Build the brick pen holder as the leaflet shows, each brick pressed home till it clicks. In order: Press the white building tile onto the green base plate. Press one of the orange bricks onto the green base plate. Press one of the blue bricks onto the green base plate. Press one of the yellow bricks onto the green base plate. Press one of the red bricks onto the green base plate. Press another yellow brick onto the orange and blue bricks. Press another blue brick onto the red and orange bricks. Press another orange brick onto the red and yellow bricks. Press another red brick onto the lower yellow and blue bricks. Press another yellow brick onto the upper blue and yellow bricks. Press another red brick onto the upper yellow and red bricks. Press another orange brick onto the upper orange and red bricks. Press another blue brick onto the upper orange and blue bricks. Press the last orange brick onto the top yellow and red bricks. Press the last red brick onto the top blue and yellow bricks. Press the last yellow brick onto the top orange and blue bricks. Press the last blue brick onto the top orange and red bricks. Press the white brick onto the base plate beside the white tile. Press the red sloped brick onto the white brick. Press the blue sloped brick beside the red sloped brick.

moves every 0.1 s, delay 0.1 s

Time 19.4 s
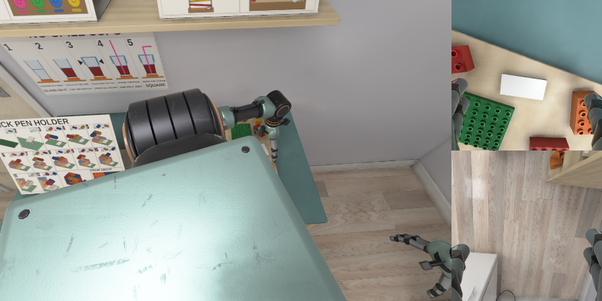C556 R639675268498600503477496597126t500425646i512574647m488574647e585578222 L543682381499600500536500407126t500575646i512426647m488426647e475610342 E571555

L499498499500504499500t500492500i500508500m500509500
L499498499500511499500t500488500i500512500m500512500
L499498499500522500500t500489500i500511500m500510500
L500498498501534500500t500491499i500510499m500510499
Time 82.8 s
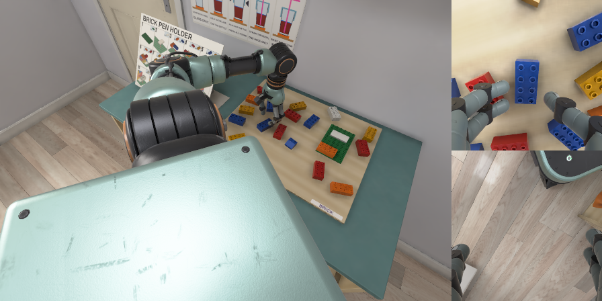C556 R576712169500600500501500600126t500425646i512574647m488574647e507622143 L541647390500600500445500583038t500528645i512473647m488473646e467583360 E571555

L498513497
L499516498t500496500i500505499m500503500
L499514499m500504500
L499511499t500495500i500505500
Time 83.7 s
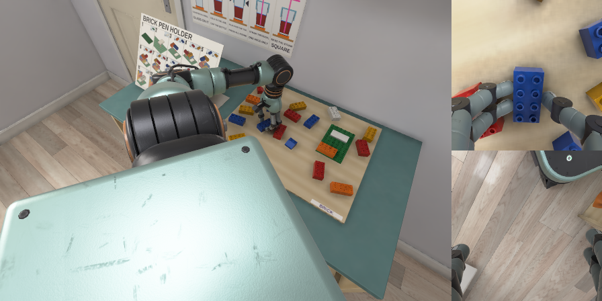C556 R576712169500600500501500600126t500425646i512574647m488574647e507622143 L540656389500600500444500583030t500525646i512478647m488478646e468590357 E571555

Lt500469485i500523491m500520492
L499496499t500468484i500526489m500524490
L500483499
L501471499500499500500t500470485m500525490
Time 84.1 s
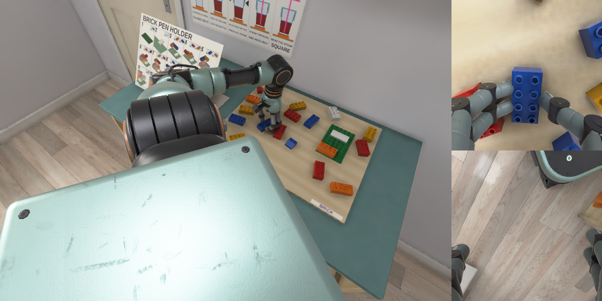C556 R576712169500600500501500600126t500425646i512574647m488574647e507622143 L540655389500600500444500583025t500521644i512478646m488478646e467589357 E571555

L508470497500498500500
L518477493500497500500
L533484488500494500500
L545490484500492500500
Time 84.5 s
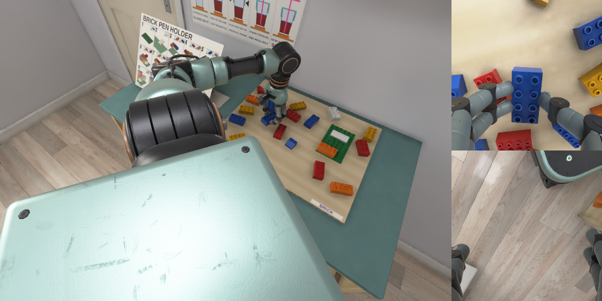C556 R576712169500600500501500600126t500425646i512574647m488574647e508622143 L544644388500600500442500582025t500520644i512478646m488478646e470586359 E571555

L553494482500491500500
L556496480501491500500
L556499479501491500500
L556501479501490500500
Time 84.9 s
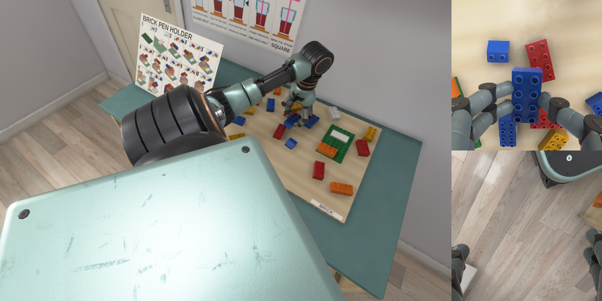C556 R575712169500600500501500600126t500425646i512574647m488574647e507622143 L565642381501600500433501574025t500520644i512478646m488478646e495604348 E571555

L555503480501490500500
L552504481501491500500
L541505485500493499500
L525506490500496499500
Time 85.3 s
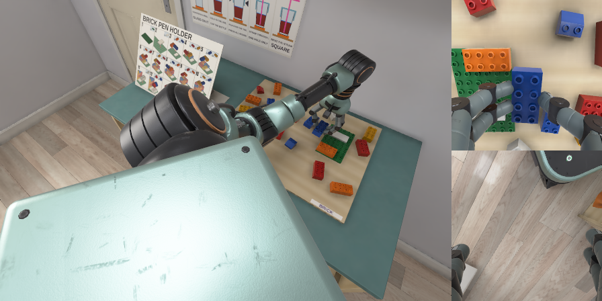C556 R575712169500600500501500600126t500425646i512574647m488574647e507622143 L589643373500600500423500563025t500520644i512478646m488478646e522605336 E571555

L511507496501498499500
L503507499
hold
hold
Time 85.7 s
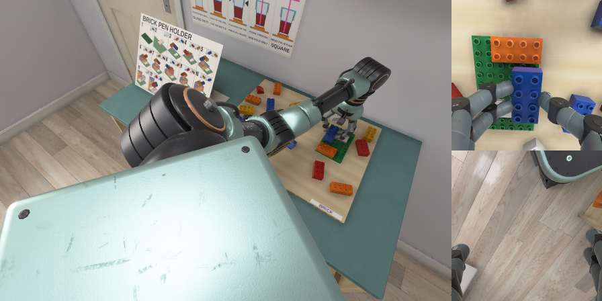C556 R575712169500600500501500600126t500425646i512574647m488574647e507622143 L596646370501600500420500560025t500520644i512478646m488478646e528604332 E571555

L499500500
hold
hold
hold
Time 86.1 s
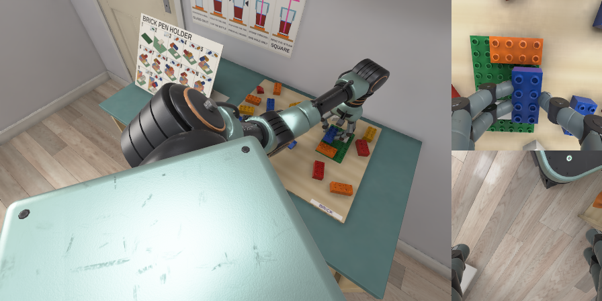C556 R575712169500600500501500600126t500425646i512574647m488574647e507622143 L596647370501600500420500560025t500520644i512478646m488478646e528604332 E571555

hold
L499498500
Lt500471486i500527489
hold
L499499500
hold
L499500500
L499503500498500499500
L499506500498499498500
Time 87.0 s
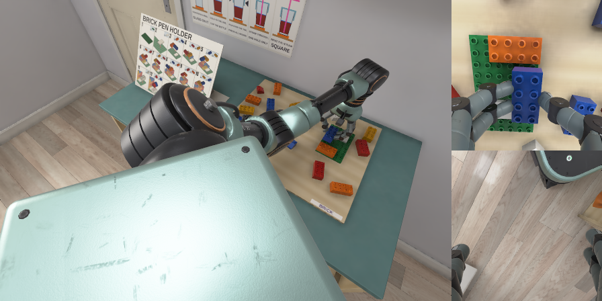C556 R575712169500600500501500600126t500425646i512574647m488574647e507622143 L596647370501600500420501560025t500521644i512478646m488478646e527604332 E571555

L498509500
L498509499
L499507498
L499505498
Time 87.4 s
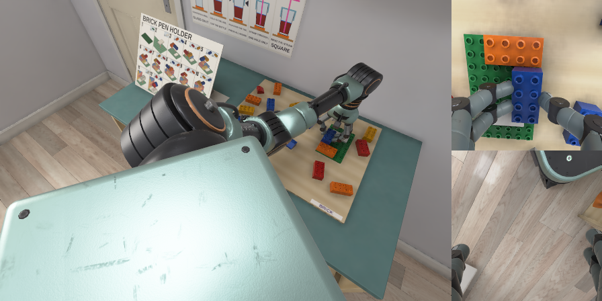C556 R575712169500600500501500600126t500425646i512574647m488574647e507622143 L596651370503600499420503560025t500521644i512478646m488478646e526605332 E571555

L498505499
L499506500
L499509500
L499513499499500499500
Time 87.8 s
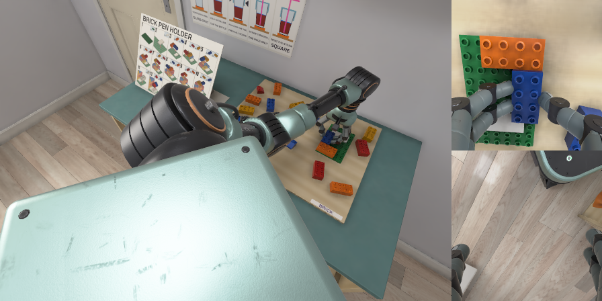C556 R575712169500600500501500600126t500425646i512574647m488574647e507622143 L596654370503600499420503560025t500521644i512479646m488478646e526606332 E571555

L499517499
L499519500498500500500t500470485i500525490m500524491
L499517500498500499500
L499517500498500499500
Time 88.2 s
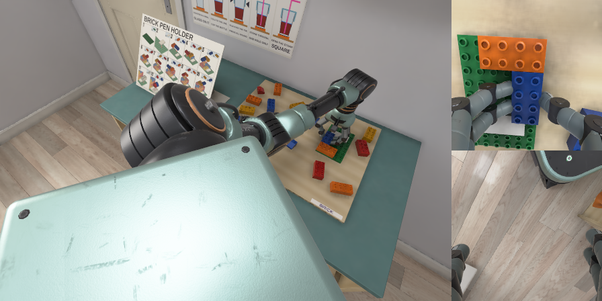C556 R576712170500600500501500600126t500425646i512574647m488574647e508622145 L597655372505600498420505560025t500521644i512479646m488479645e527606334 E571555

L499517500498500500500
hold
hold
L499509499499500502500t500481492i500516495m500515495
L499503499500500503500t500497499i500503500m500503500
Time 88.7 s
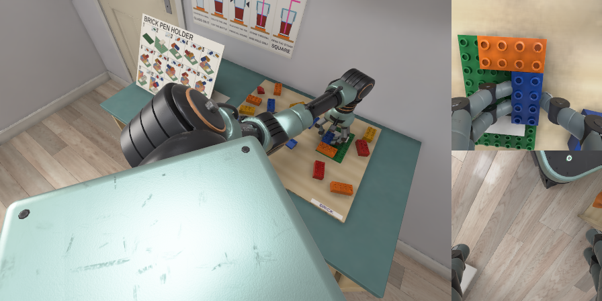C556 R576712170500600500501500600126t500425646i512574647m488574647e508622145 L597655372507600497420507560025t500521644i512479645m488479645e526606334 E571555

L499500499501500503500t500501500i500499500m500499500
L499497499501500502500t500502500i500498500m500498500
L499496499t500502500i500497500m500497500
L499494499
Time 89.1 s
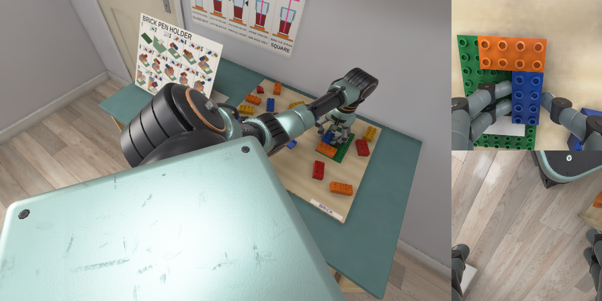C556 R575712169500600500501500600126t500425646i512574647m488574647e507622143 L596654370503600498420504560029t500523644i512477646m488477646e525606332 E571555

L498486500
L498477501
L493477505t500502500i500499500m500499500
L485482512500500501500t500503501i500498500m500498500
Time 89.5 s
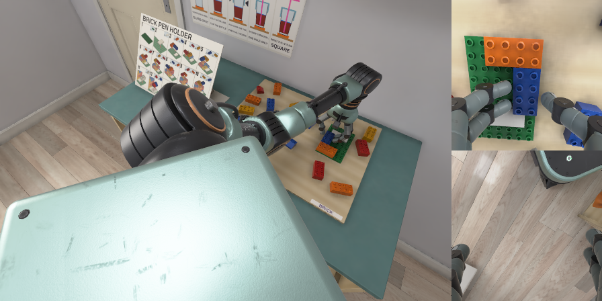C556 R575712169500600500501500600126t500425646i512574647m488574647e507622143 L596649370503600498420504560033t500525644i512475646m488475646e526605333 E571555

L472488524t500503501
L462492533501500501500m500498501
L457495537
L457498537501500501500
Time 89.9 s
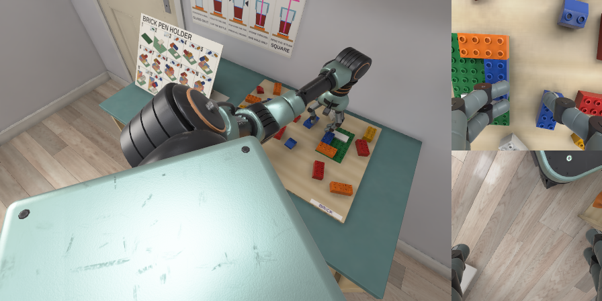C556 R575712169500600500501500600126t500425646i512574647m488574647e507622143 L585644380502600499420502560037t500527645i512473646m488473646e518604341 E571555

L457499536
L460500533
L471500524
L481500516
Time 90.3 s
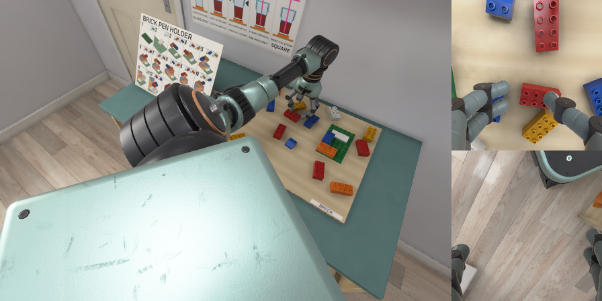C556 R575712169500600500501500600126t500425646i512574647m488574647e507622143 L568643395501600500420501560038t500528645i512473646m488472647e503600350 E571555

L492500506501500501500
hold
L500499499
hold
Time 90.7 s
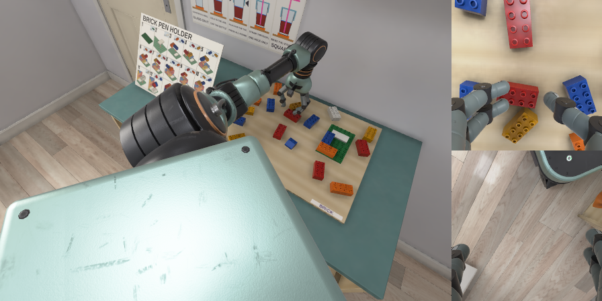C556 R575712169500600500501500600126t500425646i512574647m488574647e507622143 L563644399500600500420500560038t500528645i512473646m488472647e500598352 E571555

L499499499
B499502494
B498504483
B497507470
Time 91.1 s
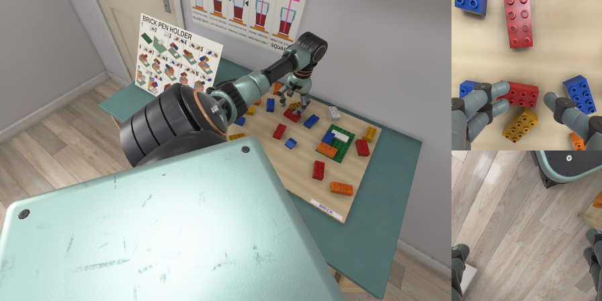C556 R575712169500600500501500600126t500425646i512574647m488574647e507622143 L563644399500600500420500560038t500528645i512473646m488472647e500598352 E571555

B495510458
B494514447
B493516438
B493517432
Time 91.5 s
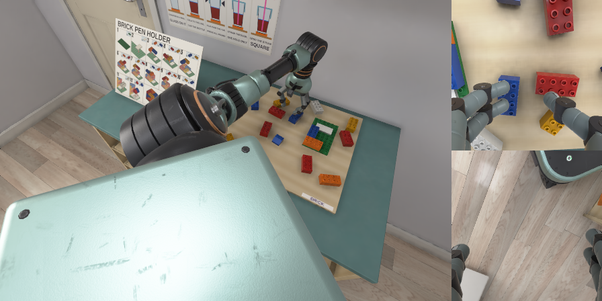C556 R575712169500600500501500600126t500425646i512574647m488574647e507622143 L563644399500600500420500560038t500528645i512473646m488472647e500598352 E571555

B492518426
B492520422
B492520421
B492520422
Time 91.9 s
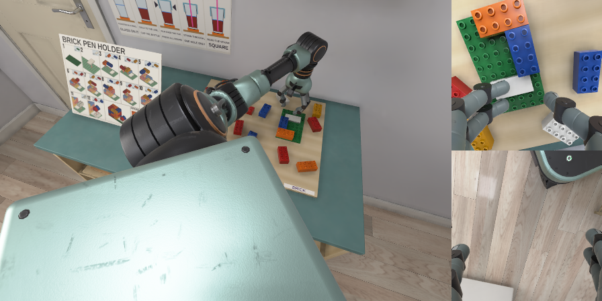C556 R575712169500600500501500600126t500425646i512574647m488574647e507622143 L563644399500600500420500560038t500528645i512473646m488472647e500598352 E571555

B492518427
B492517430
B493516437
B494513447
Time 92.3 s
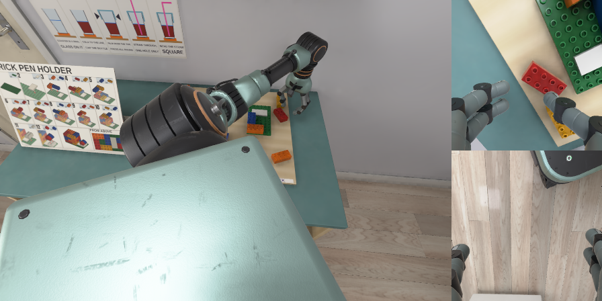C556 R575712169500600500501500600126t500425646i512574647m488574647e507622143 L563644399500600500420500560038t500528645i512473646m488472647e500598352 E571555

B496511458
B497508469
B498505481
hold
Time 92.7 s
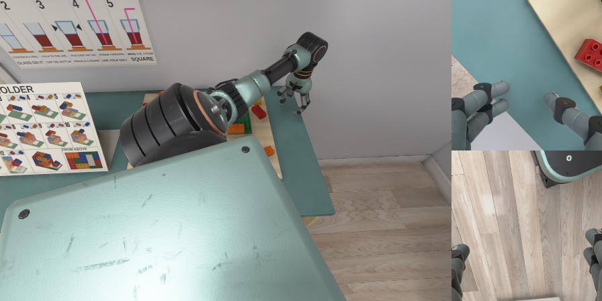C556 R576712169500600500501500600126t500425646i512574647m488574647e507622143 L563644399500600500420500560038t500528645i512473646m488472647e500598352 E571555

hold
hold
hold
hold
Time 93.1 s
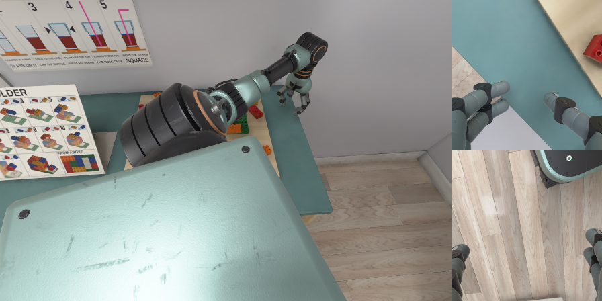C556 R575712169500600500501500600126t500425646i512574647m488574647e507622143 L563644399500600500420500560038t500528645i512473646m488472647e500598352 E571555

L493499505500496500500
L486499512500491500500
L475499522500484500500
L466500531500478500500
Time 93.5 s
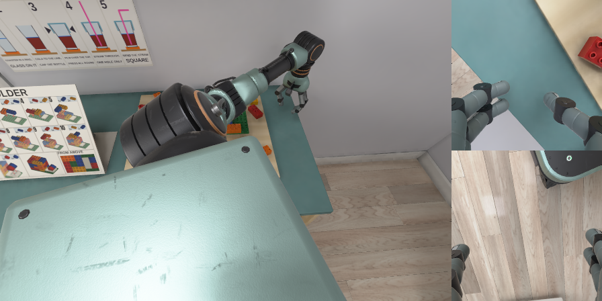C556 R575712169500600500501500600126t500425646i512574647m488574647e507622143 L560644402500600500416500555038t500528645i512473646m488472647e498597353 E571555

L461500535500474500500
L461500535500474499500
L463499534500475500500
L464499533500476500500
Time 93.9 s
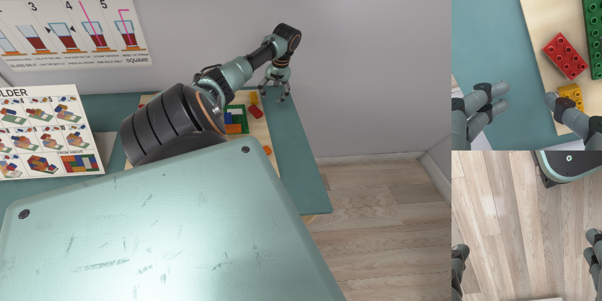C556 R575712169500600500501500600126t500425646i512574647m488574647e507622143 L545645416500600500403500522038t500528645i512473646m488472647e490591358 E571555

L473499524501482500500
L483499514501489500500
L492499506
hold
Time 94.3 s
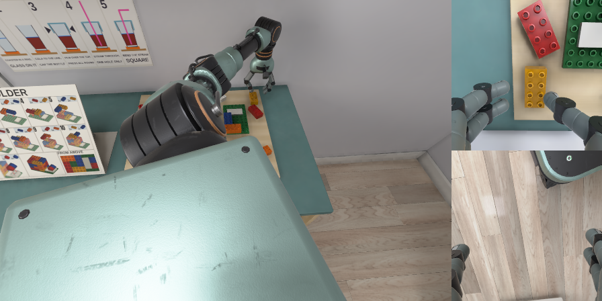C556 R576712169500600500501500600126t500425646i512574647m488574647e507622143 L534645427500600499400500496038t500528645i512473646m488472647e489586361 E571555

hold
hold
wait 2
L500498498
hold
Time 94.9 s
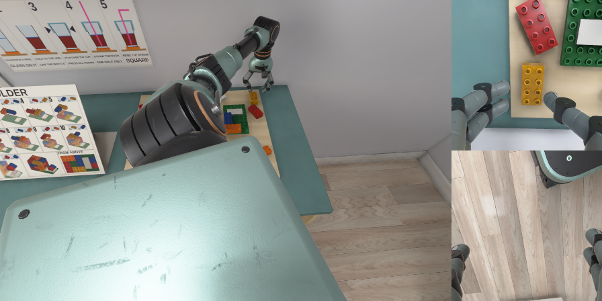C556 R575712169500600500501500600126t500425646i512574647m488574647e507622143 L533645427500600500400500495038t500528645i512473646m488472647e489585361 E571555

L500498498
hold
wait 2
L495503501500499500500
L492506502
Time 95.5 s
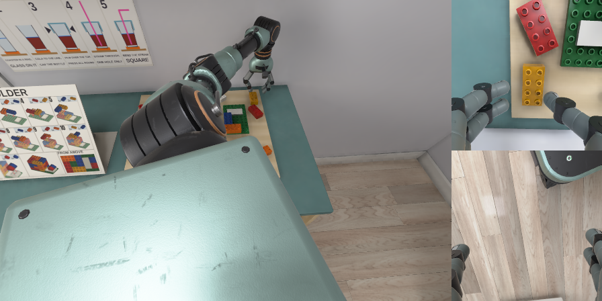C556 R575712169500600500501500600126t500425646i512574647m488574647e507622143 L533645427500600500400500495038t500528645i512473646m488472647e489586361 E571555

L493505501500499500500
hold
hold
hold
L500510499
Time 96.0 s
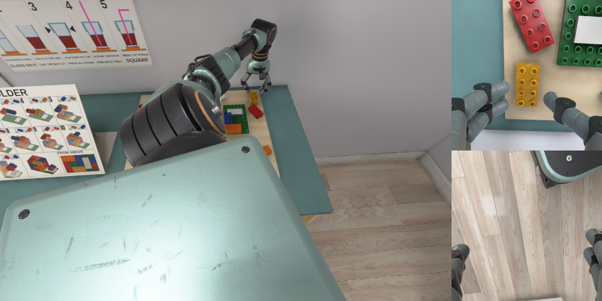C556 R575712169500600500501500600126t500425646i512574647m488574647e507622143 L531647428500600500400500494038t500528645i512473646m488472647e488586361 E571555

L500520499t500497501i500503501m500505500
L499520499t500496501i500504501
L499512499t500496500i500504500m500506500
L499505499t500494500i500505500m500506500
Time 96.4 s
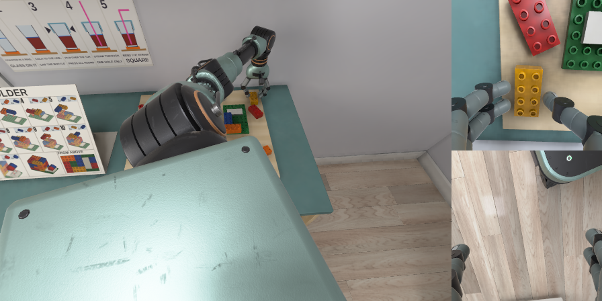C556 R575712169500600500501500600126t500425646i512574647m488574647e507622143 L531654428500600499400500494033t500526646i512475647m488475647e491588360 E571555

Lt500494500i500506500m500506500
Lt500499500i500501500m500501500
Lt500487495i500509497m500511496
Lt500475488i500519492m500520492
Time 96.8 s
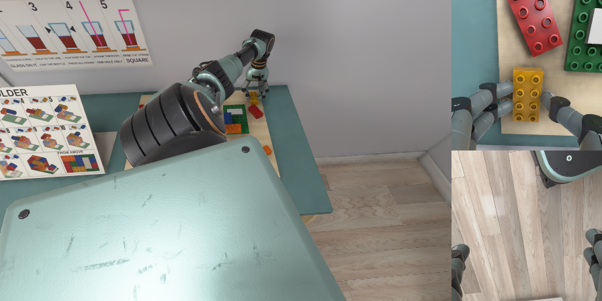C556 R575712169500600500501500600126t500425646i512574647m488574647e507622143 L531655428500600500400500494028t500523646i512478647m488478648e491588360 E571555

Lt500467482i500526489m500527488
L500496499
L500483499t500468483i500526489m500527488
L500470498501501500500t500469484
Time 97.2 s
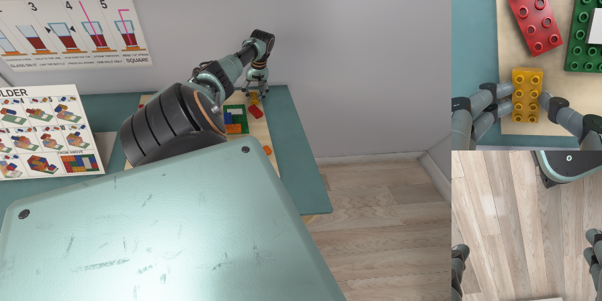C556 R575712169500600500501500600126t500425646i512574647m488574647e507622143 L531655428500600500400500494025t500521645i512479646m488479647e491588360 E571555

L500470493500507500500
L502478485500516500500
L505485474500530500500
L507490464500542500500
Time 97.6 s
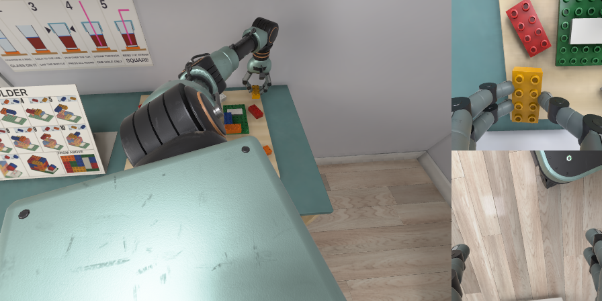C556 R575712169500600500501500600126t500425646i512574647m488574647e507622143 L532644425500600500400500505025t500521645i512479646m488479647e484585361 E571555

L508494460499547500500
L508497460499547500500
L509499460499547500500
L509501462499545500500
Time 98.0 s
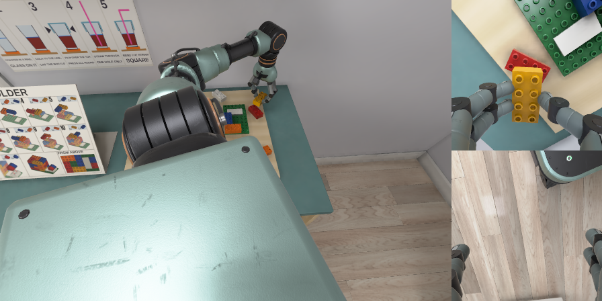C556 R576712169500600500501500600126t500425646i512574647m488574647e507622143 L536642410500600501423499564025t500521645i512479646m488479647e472582362 E571555

L506502471499534500500
L503501482499521499500
L501500492499510499500
L500499497
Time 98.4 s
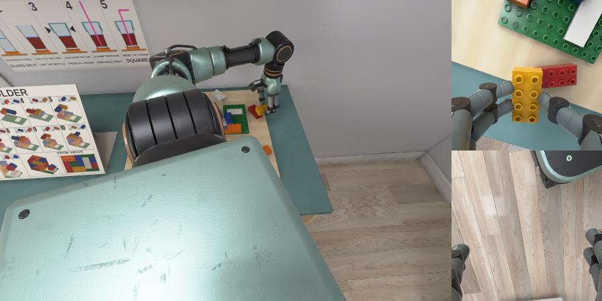C556 R576712169500600500501500600126t500425646i512574647m488574647e507622143 L539643398500600500464500593025t500521645i512479646m488479647e468580362 E571555

hold
hold
B496501499
B484504499
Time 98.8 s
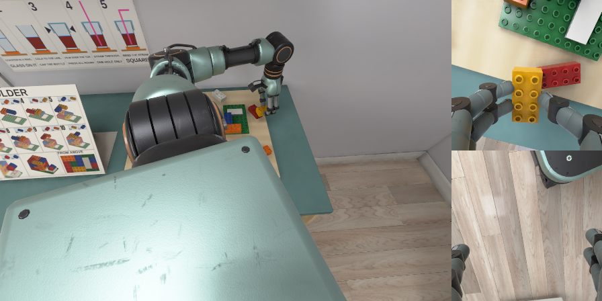C556 R575712169500600500501500600126t500425646i512574647m488574647e507622143 L539643397500600500467501594025t500521645i512479646m488479647e468580362 E571555

B468507498
B455510497
B449512497
B451512497
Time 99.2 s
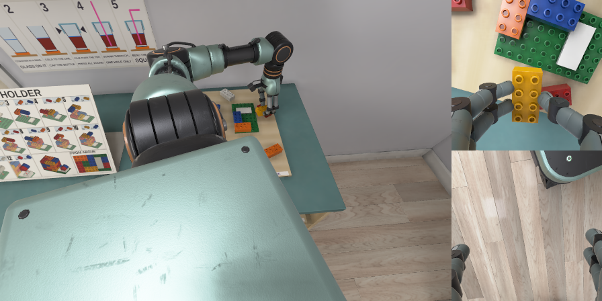C556 R574712169500600500501500600126t500425646i512574647m488574647e509622143 L538643397500600500467500594025t500521645i512479646m488479647e469578362 E571555

B460510497
B472507498
hold
hold
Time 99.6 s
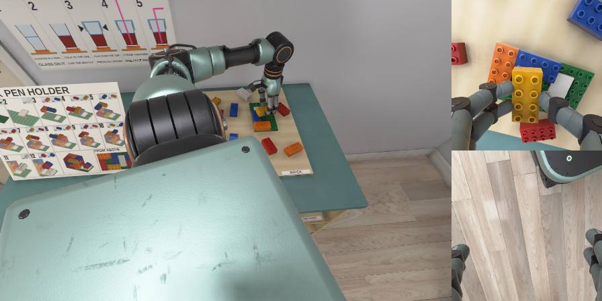C556 R577711169500600500501500600126t500425646i512574647m488574647e510622143 L540643397501600499467501594025t500521645i512479646m488479647e470580362 E571555

hold
hold
hold
hold
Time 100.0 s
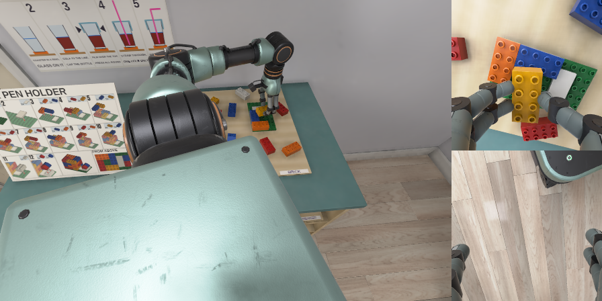C556 R575712169500600500501500600126t500425646i512574647m488574647e507622143 L538643397500600499467500594025t500521645i512479646m488479647e467580362 E571555

hold
hold
hold
L500499499
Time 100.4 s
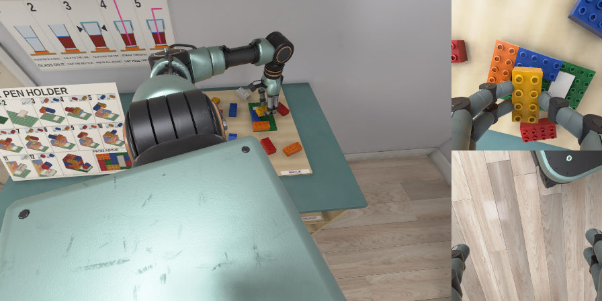C556 R576712169500600500501500600126t500425646i512574647m488574647e507622143 L539643397500600500467501594025t500521645i512479646m488479647e468580362 E571555

L500499500500502500500
L503499505500509500500
L508501510500516500500
L510503512501517500500
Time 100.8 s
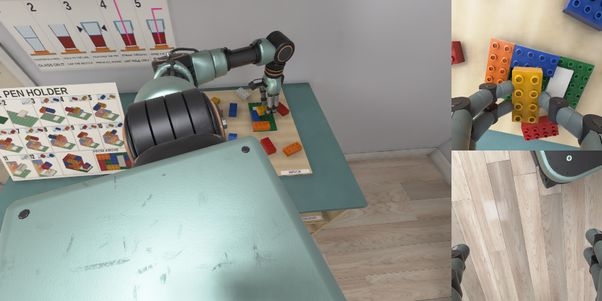C556 R576712169500600500501500600126t500425646i512574647m488574647e508622143 L540643399500600499475501597025t500521645i512479646m488479647e470582361 E571555

L508504510501515500500
L504505505501509500500
L501506500
L499503499
